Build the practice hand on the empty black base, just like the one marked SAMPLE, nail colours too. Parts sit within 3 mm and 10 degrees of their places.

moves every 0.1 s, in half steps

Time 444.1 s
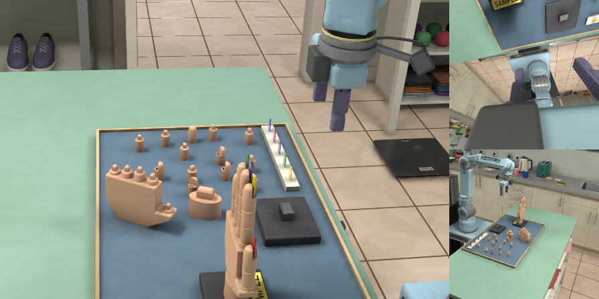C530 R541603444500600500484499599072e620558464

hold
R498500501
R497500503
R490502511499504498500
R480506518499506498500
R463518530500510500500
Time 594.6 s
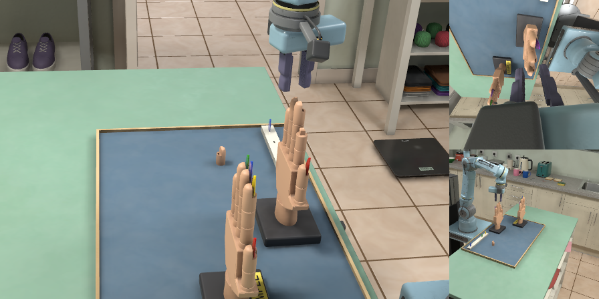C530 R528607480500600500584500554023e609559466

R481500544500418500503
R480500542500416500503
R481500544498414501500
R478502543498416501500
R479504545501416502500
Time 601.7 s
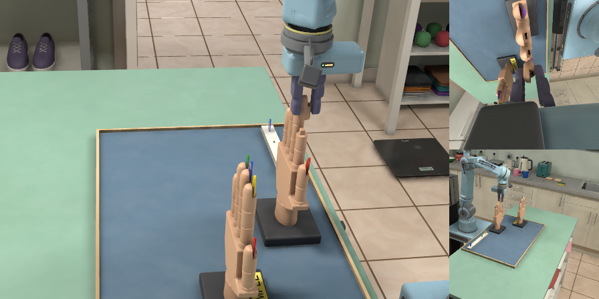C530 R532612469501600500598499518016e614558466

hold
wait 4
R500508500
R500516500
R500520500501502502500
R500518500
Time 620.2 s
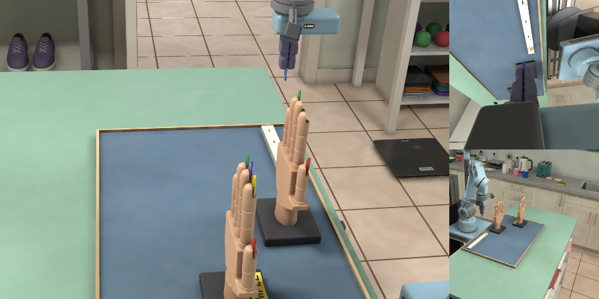C530 R533615519499600500599500515001e597562468

R505424410
R505436410499498498500
R503452411
R503468411
R506480412
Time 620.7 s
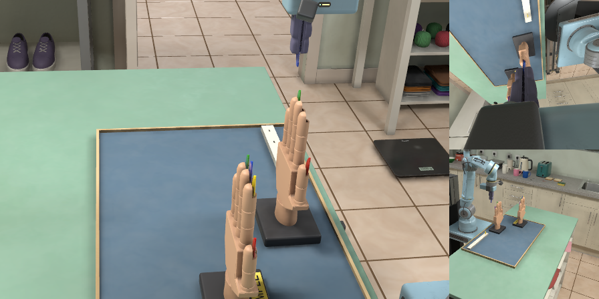C530 R534600494500600500599500516001e610559467

R505490419
R503500426
R503512444
R501518460
R500518476
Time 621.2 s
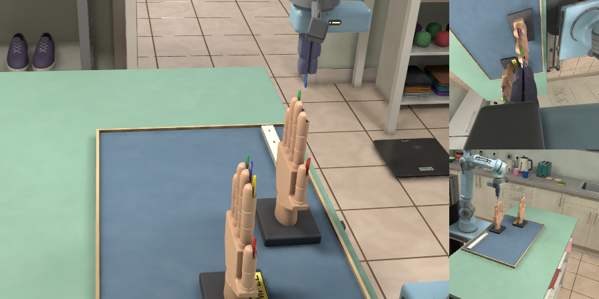C530 R534600477500600500599500516001e615558467

R500514487
R502508495
R501506497
R499504498
hold
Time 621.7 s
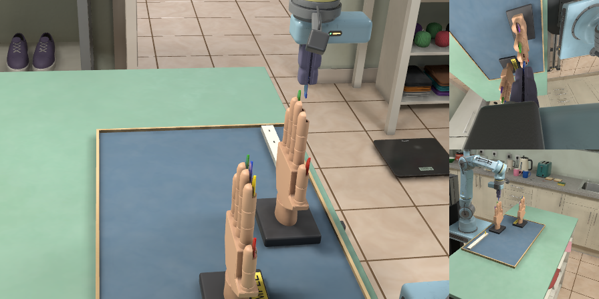C530 R535603475500600500599500516001e615558467

hold
hold
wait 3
R500510500
R500518500500498500500
R498520501
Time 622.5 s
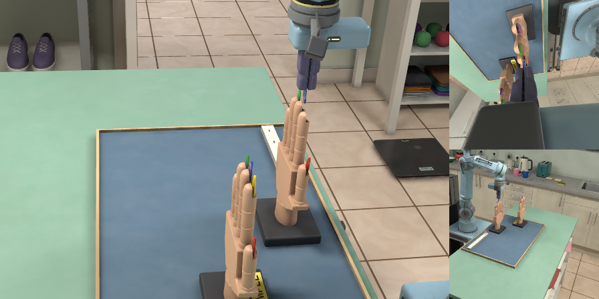C530 R535605475500600500599500517001e615558467

R501520502
R501516502
R500512500
R497512499
R498516501
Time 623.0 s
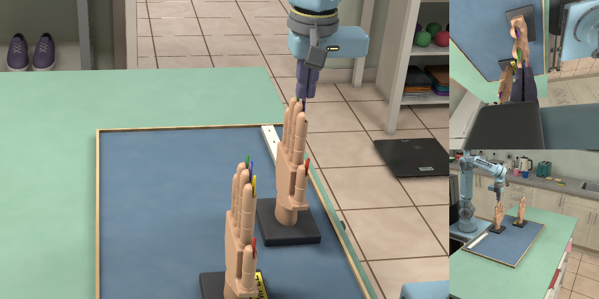C530 R535608475500600500599500517001e616558467

R498516501
hold
hold
hold
R497508499
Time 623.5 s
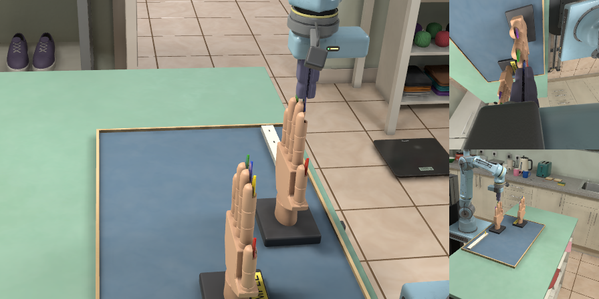C530 R535608475500600500599500517001e616558467

R497500499
R497488499
R500476500
R500474500
R500478500
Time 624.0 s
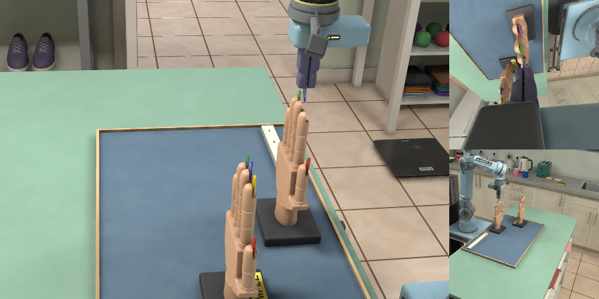C530 R534604475500600500599500517001e615558467

R500488500
hold
hold
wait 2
R500510500
R500520500
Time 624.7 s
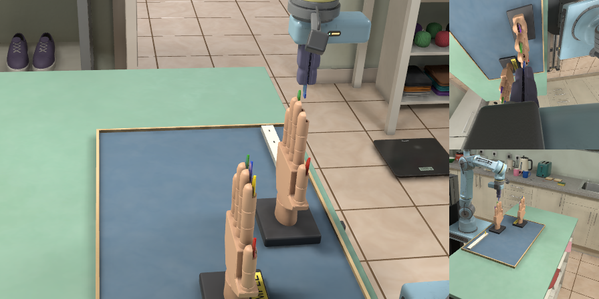C530 R534604475500600500599500517001e615558467

R500522500
R500520500
R500516500
R500514500
R500512500
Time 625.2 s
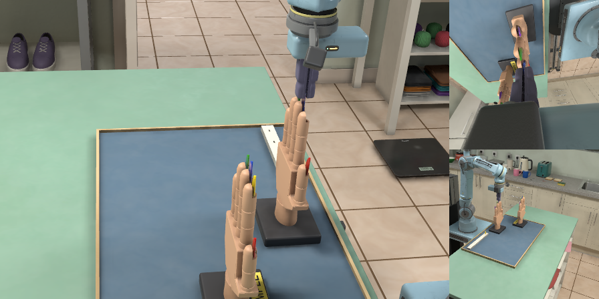C530 R534609475500600500599500517001e615558467

R498512501
R498508501
hold
R500502500
hold
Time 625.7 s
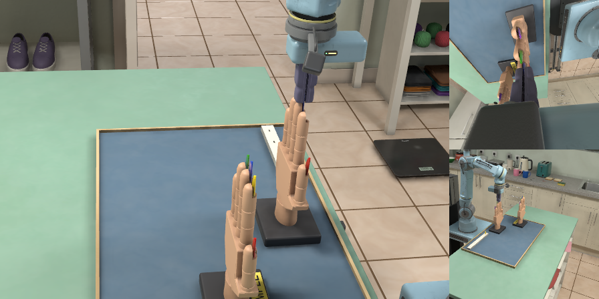C530 R534610475500600500599500517001e615558467

hold
R500502500500498500510
R500502500500498500507
hold
hold
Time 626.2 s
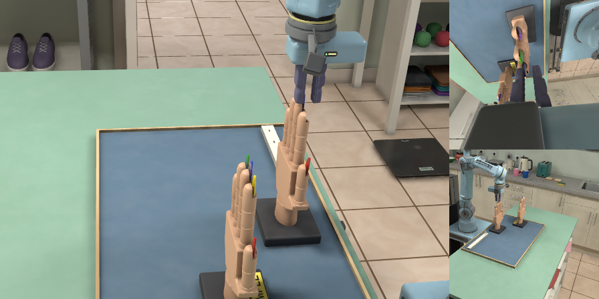C530 R534610475500600500598500518013e615558467

hold
hold
R497490499
R497480499
R501474502500494500500
R507474506500484500500
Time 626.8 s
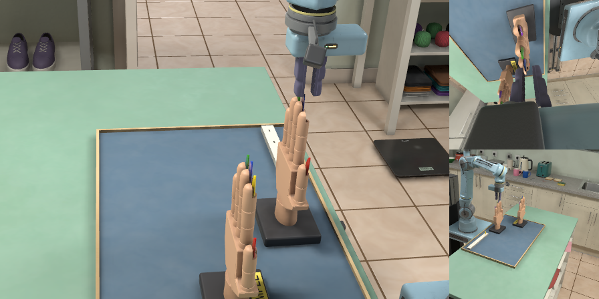C530 R534607475500600500598500520013e615558467

R514484511500464500500
R521494517500444500500
R529498524500424500500
R530498528500410500500
R528500531500404500500e527500525
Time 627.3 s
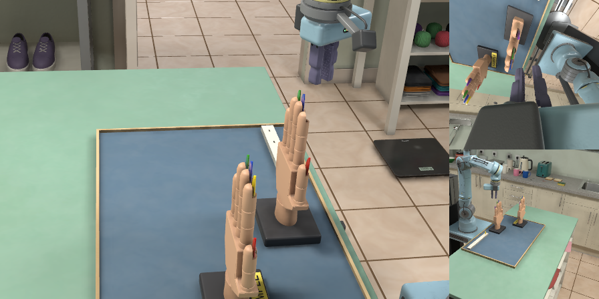C530 R540604481500600500572500570013e621558470

R522502529500404500500
R519504531501402502500
R515510533501404502500
R510528535500404500500
R505548535500402500500
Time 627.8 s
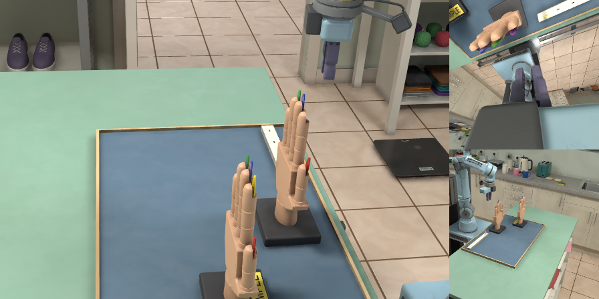C530 R545608489500600500490500600013e625558475

R501570535500402500500
R499586536500404500500
R493588534501412502500
R491580528501424502500
R490574527501430502500
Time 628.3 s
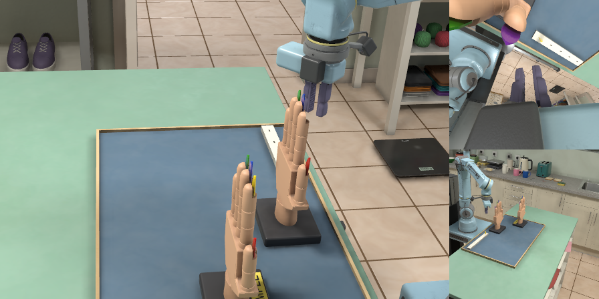C530 R544629498500600500419500559013e619558472

R486572526501432502500
R485572529500434500500
R484572527500436500500
R487564524501444502500
R487550519499454503500
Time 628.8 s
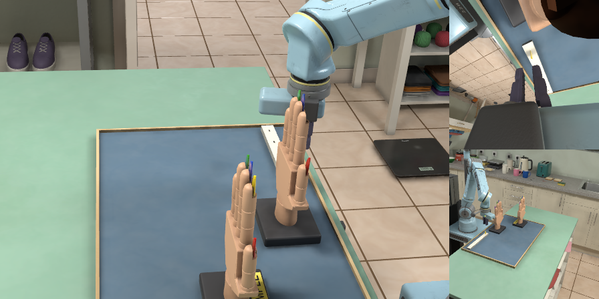C530 R541646505501600500400501508013e600561462

R490534511498468501500
R494522507500480500500
R497512503501488502500
hold
R498502501500498500500
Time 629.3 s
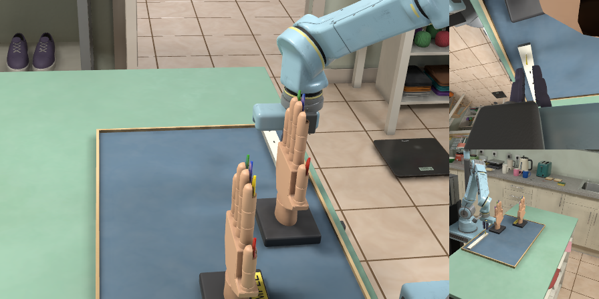C530 R539653507500600500401500485013e594562462

hold
hold
hold
hold
R499510503
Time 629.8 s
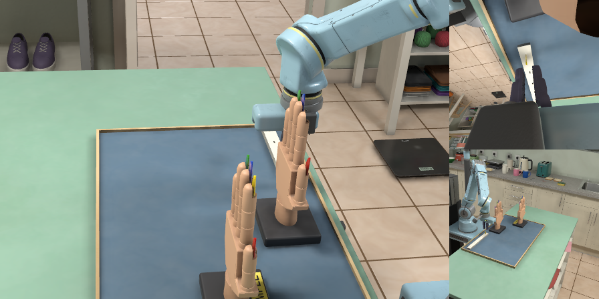C530 R539654507500600500401500485013e594562462

R497520503
R497530503
R500532500
R498522501
R496510500500498500500
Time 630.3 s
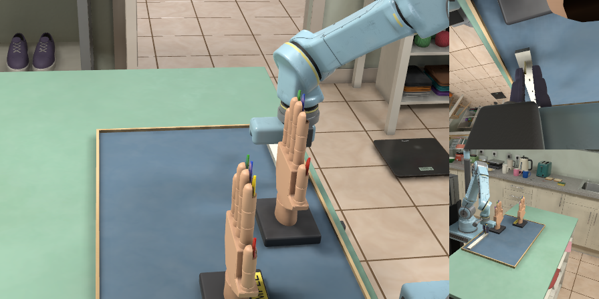C530 R538660508500600500401500485013e589564461

R497502499
hold
R500500500500500500487
hold
R500500500
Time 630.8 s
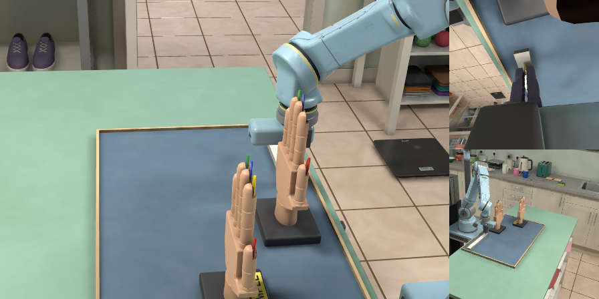C530 R538661508500600500401500484002e588564461

hold
hold
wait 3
R500496500
R500492500
R500476500
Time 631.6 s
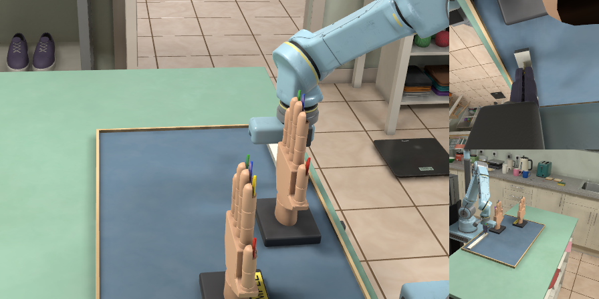C530 R538660508500600500401500484001e589564462

R500458500e525492497
R502436499e539486500
R500418500
R501402502
R500394500
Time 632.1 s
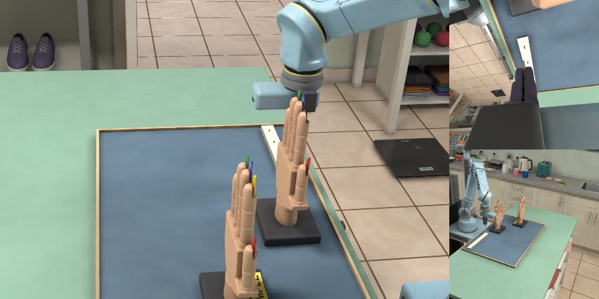C530 R538641508500600500401500484001e600561463

R501390497
R501390493
R500392480
R498394461
R497406435
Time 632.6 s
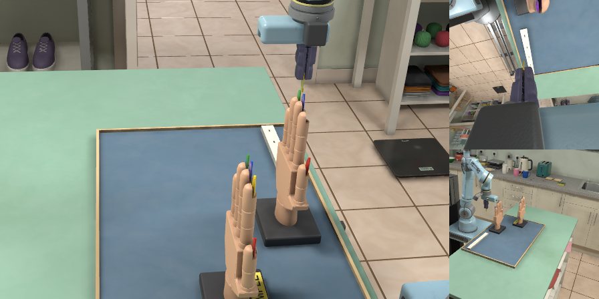C530 R538612504500600500401500484001e611559468

R496418414
R495440397500498500500
R496464394
R496482401499498498500
R497498418
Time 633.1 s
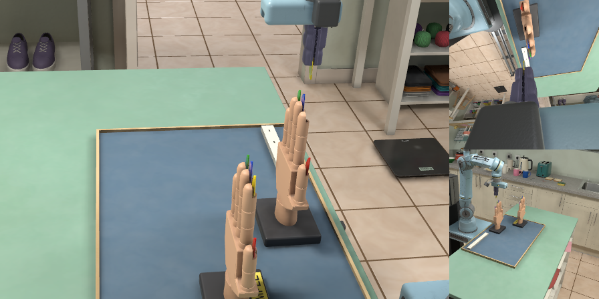C530 R537598478500600501401500483001e617558469

R497518446
R499530470
R499528487
R498520495
R499512498
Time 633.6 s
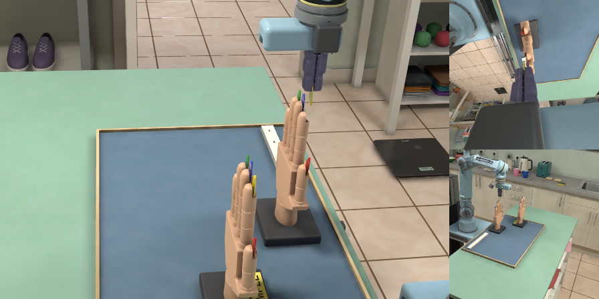C530 R536603470500600500401500483001e617558468

R500508500
R501504502
R500502500
hold
hold
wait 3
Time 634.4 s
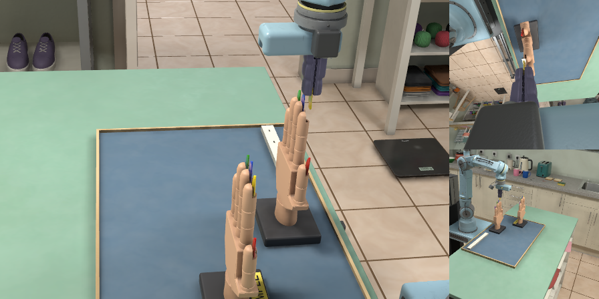C530 R536604470500600500401500483001e617558468

R496510502
R495520504500498500500
R497522503
R500520500
R500516500
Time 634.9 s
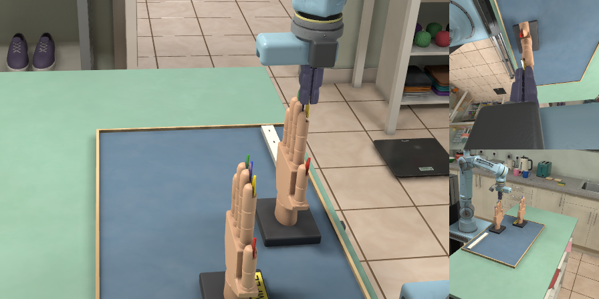C530 R535609470500600500402500482001e617558468

R500512500
R500512500
R500512500
hold
hold
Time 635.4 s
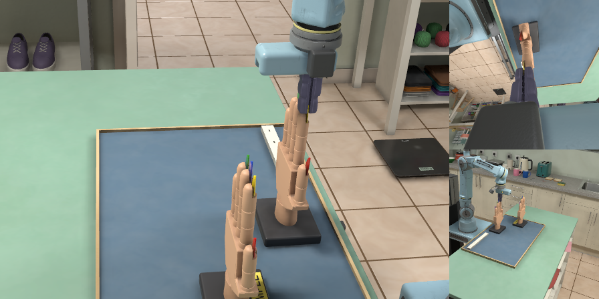C530 R535612470500600500402500482001e617558468

hold
R500500500500500500510
R500500500500500500507
hold
hold
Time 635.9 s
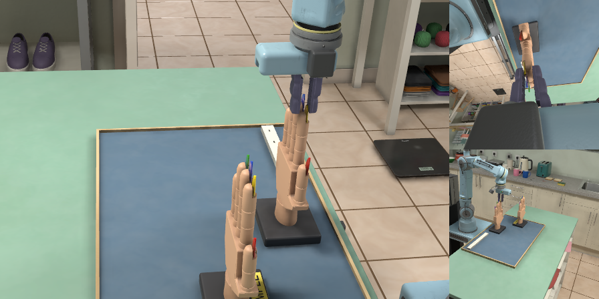C530 R535612470500600500402500482013e617558468

hold
hold
R503492501
R505482502
R506460504
R510444507500500500537
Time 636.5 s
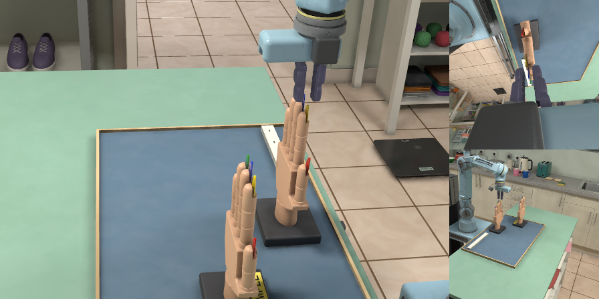C530 R536605471500600500402500482013e618558469

R522444519
R536458532e531502534
R544478539e541504543
R543492537
R532500527
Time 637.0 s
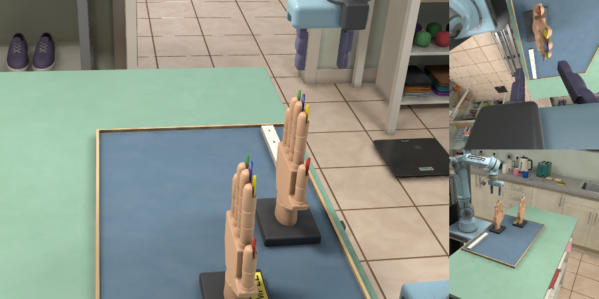C530 R546598479500600500402500482050e626559477

R517500514
R506500504
hold
hold
hold
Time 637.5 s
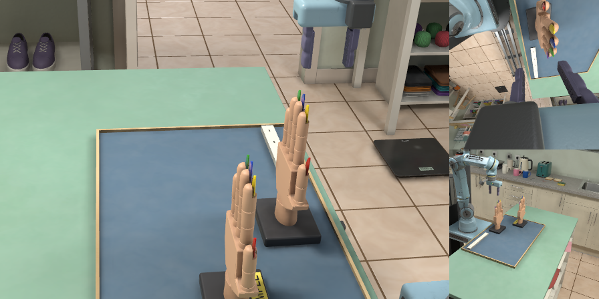C530 R548598480500600500402500482050e628559479

hold
hold
hold
hold
hold
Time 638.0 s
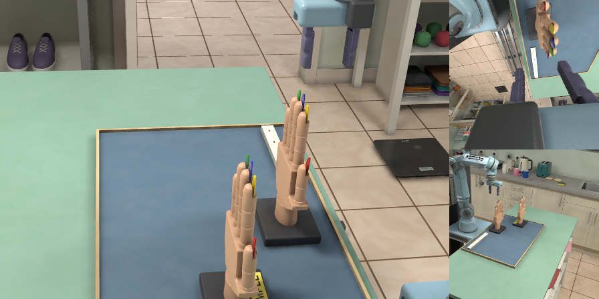C530 R548598480500600500402500482050e628559479

done
